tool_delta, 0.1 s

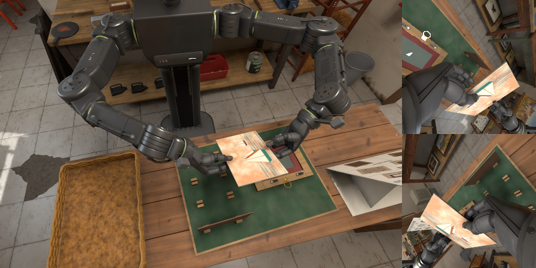R 72 505 205, 97 7 24, 2 93 -38, 0, tips 13 35 104, 21 45 105, 6 45 105, -8 35 47, -18 35 42. L 190 508 238, -95 6 -29, -17 -92 34, 22, tips 13 -22 104, 20 -57 105, 5 -57 105, -9 -34 56, -18 -33 50. Base. Camera 808, 0 87 49, 100 1 0

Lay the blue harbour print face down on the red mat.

R500500500500500500500t506531481i495484491m498483490r499501500l500500500 L500501508500500500492t500496500i500505500m500505500r500500500l500500500 B500500500
